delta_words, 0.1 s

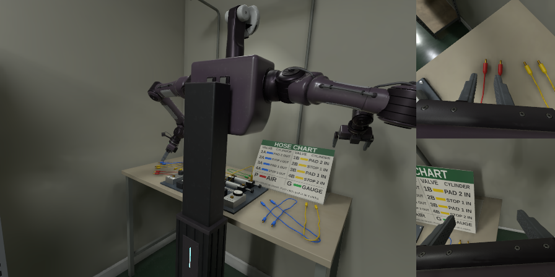R 658 169 954, 29 70 65, 91 0 -41, 110. L -285 378 1369, -51 86 -5, -10 0 100, 30. Base. Camera 1339, 1 16 99, 100 -4 0

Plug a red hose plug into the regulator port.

R away 1 L left 14 down 30 near 1 tipnear 1 ccw 1 tipleft 10 B500500500
